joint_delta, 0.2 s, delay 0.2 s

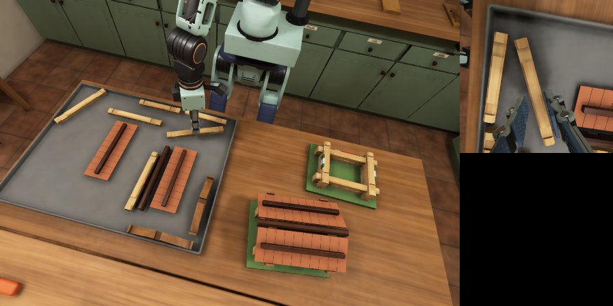R joints 14 29 -4 122 4 30 -135, 420 -118 62, 0 0 -100, 91 42 0, 28. Torso joints 414. Base. Camera 840 53 671, -49 -5 -87, -23 97 8

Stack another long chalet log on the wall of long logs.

R503525504501503474503499
